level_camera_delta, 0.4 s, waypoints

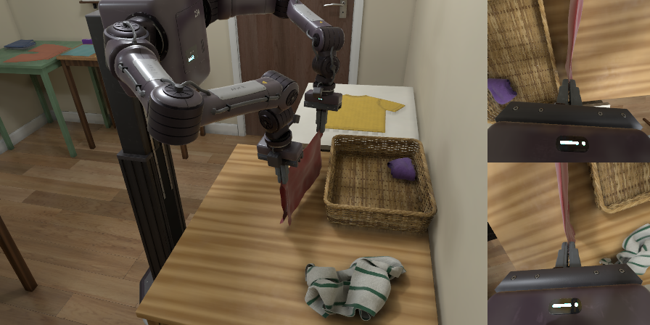R 60 635 886, 7 99 12, 88 -1 -48, 2. L 207 634 1153, -6 99 -13, -88 1 48, 2. Base. Camera 820, -4 54 84, 100 8 0

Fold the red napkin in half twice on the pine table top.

R489518506500500500498 L490518506500500500498 B500499500
